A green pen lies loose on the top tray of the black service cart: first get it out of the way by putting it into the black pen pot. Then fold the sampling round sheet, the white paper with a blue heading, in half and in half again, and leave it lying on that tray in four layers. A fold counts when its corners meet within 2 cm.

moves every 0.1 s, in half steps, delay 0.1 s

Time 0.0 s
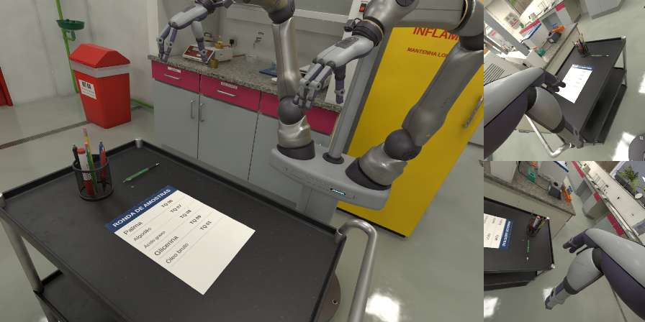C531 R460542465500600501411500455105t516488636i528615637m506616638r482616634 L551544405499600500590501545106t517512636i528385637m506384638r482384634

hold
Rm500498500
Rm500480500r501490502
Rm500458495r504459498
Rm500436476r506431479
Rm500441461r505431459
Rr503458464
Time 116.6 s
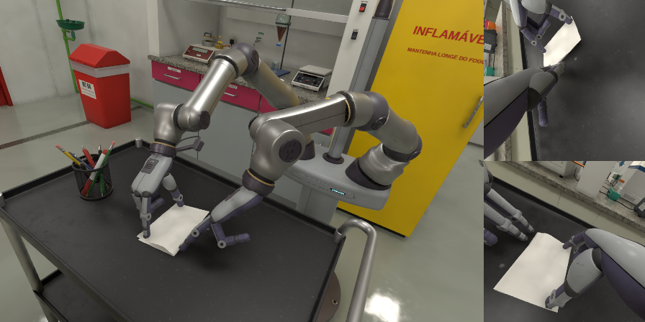C531 R463620374522597490449503414075t515484634i529616637m505536599r489531588 L512608346525589463595469490034t561386582i534340604m506330610r490475588

R500484500t500501500 L547452506
R501486499t502503501i500499500 L528476502501500501500
Rt502503502
R500500500i500499500
R500500500 L500500500
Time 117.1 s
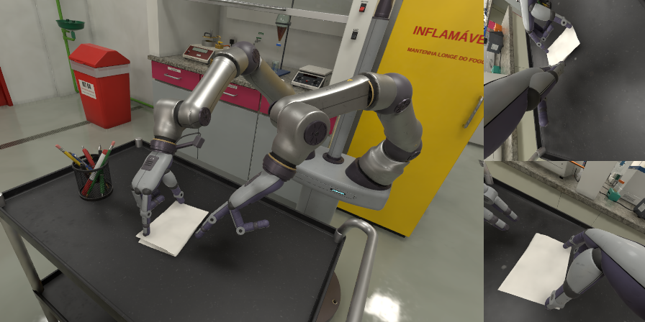C531 R463618374522597491449503414072t516487635i528615637m505536599r489531588 L517604346524590463595470490034t561386582i534340604m506330610r490475588

L503498500
R500496500 L507494501
R499488501 L517484502501500501500
R500468503 L540466505503500503500
R504450510 L557452507503500506500
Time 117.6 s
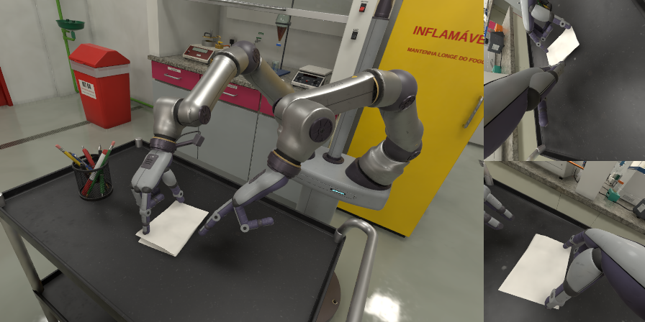C531 R463613374522597490449503414072t517487635i528615637m505536599r489531588 L523598347523591464595472490034t561386582i534340604m506330610r490475588

R511442527500498503500 L557452507
R518444545502498504500 L543464505502500504500
R523448557502500504500 L521482504
R524450565503500506500 L507496501
R524452570503500506500
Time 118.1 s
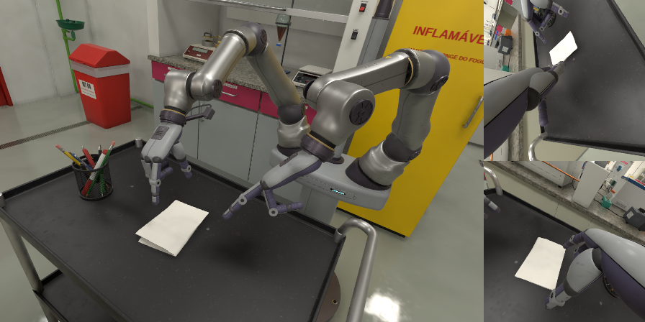C531 R468600386518598491449502414072t517487635i528615637m505536599r489531588 L531592348520592465596475489034t561386582i534340604m505330610r490475588

R526452569503500506500
R524454565504500504500
R523460557504500504500
R521466550503500503500
R515474539503500503500
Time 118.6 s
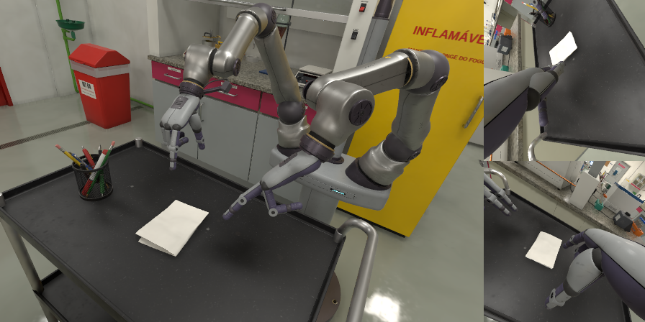C531 R474587405513599494449501414072t517487635i528615637m505536599r489531588 L531592348520592465596475489034t561386582i534340604m505330610r490475588

R508486521
hold
hold
hold
hold
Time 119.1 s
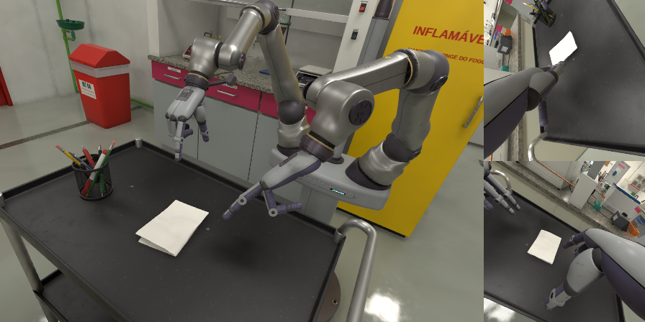C531 R475586406513599495449502414072t517487635i528615637m506536599r489531588 L531592348520592465596475489034t561386582i534340604m506330610r490475588

hold
hold
hold
hold
hold
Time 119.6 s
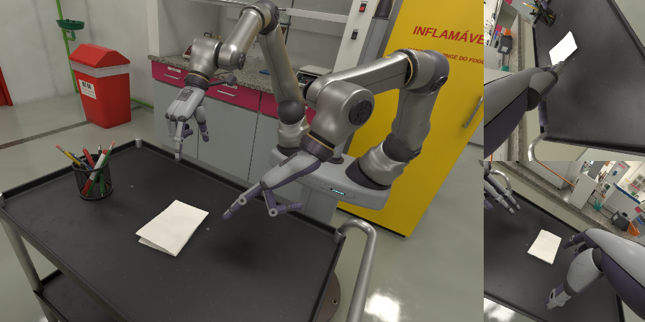C531 R475586406513599495449502414072t517487635i528615637m506536599r489531588 L531592348520592465596475489034t561386582i534340604m505330610r490475588

done
